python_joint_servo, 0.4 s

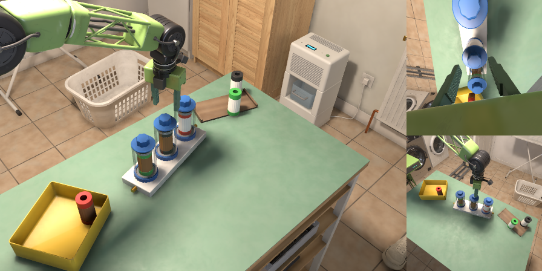R joints -2 44 73 0 62 157, 1003 41 230, 0 0 -100, 43 -90 0, 58. Torso joints 658. Base. Camera 409 -748 1054, 50 52 -69, 74 -67 3
arm.servo_j([-0.042, 0.770, 1.280, 0.004, 1.090, 2.742])
arm.gripper.move(0.058)
torso.move(0.658)
base.move(0.000, 0.000, 0.000)

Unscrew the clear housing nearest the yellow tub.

arm.servo_j([-0.018, 0.648, 1.545, -0.004, 0.951, 2.901])
